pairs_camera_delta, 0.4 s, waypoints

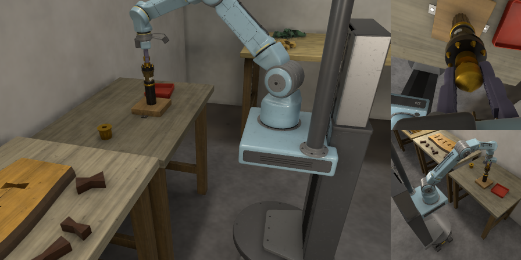R -217 -315 1346, 3 87 50, -24 -47 85, 28. Base. Camera 1419, -3 -87 -49

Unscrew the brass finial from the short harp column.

position x=+9 y=-6 z=+6 rotation rx=-2.1 ry=-41.8 rz=-23.6 grip=-27 | base forward=+0 left=+0 turn_left=+0.0
